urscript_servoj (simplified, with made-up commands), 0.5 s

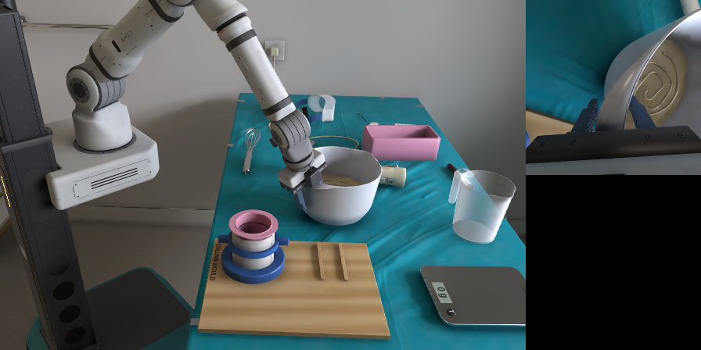R joints 66 42 103 40 31 -8, 363 -490 78, 37 0 -93, 93 -2 37, 50. Torso joints 490. Base. Camera -373 -1160 701, 57 66 -49, 76 -65 2
servoj([1.1457, 0.7373, 1.8045, 0.6943, 0.5448, -0.1404])
rq_move(139)
set_torso([0.490])
set_base([0.000, 0.000, 0.0000])

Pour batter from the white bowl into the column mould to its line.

servoj([1.1458, 0.7433, 1.8084, 0.7241, 0.5351, -0.1692])
rq_move(232)
